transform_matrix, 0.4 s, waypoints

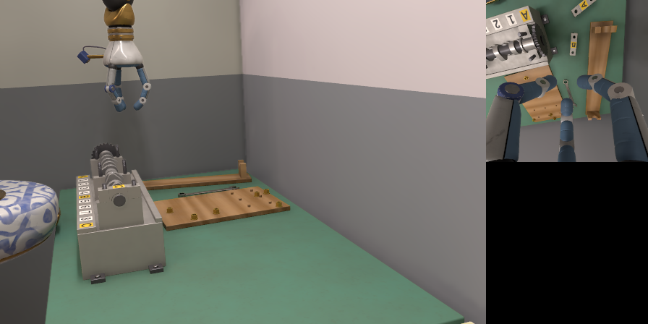R 399 201 237, -2 -1 -100, 68 73 -2, 33, tips 0 -24 147, 21 12 147, -21 12 146. Base. Camera 306 -1027 353, 29 93 -22, 95 -30 -4
matrix: -0.733 0.680 -0.018 0.399 0.680 0.733 -0.011 0.201 0.006 -0.020 -1.000 0.237; gripper: 0.033; thumb: 0.000 -0.024 0.147; index: 0.021 0.012 0.147; middle: -0.021 0.012 0.146
base: 0.000 0.000 0.000

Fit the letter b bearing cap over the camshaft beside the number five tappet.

matrix: -0.686 0.727 -0.001 0.401 0.727 0.686 -0.001 0.217 0.000 -0.002 -1.000 0.092; gripper: 0.032; index: 0.020 0.012 0.147
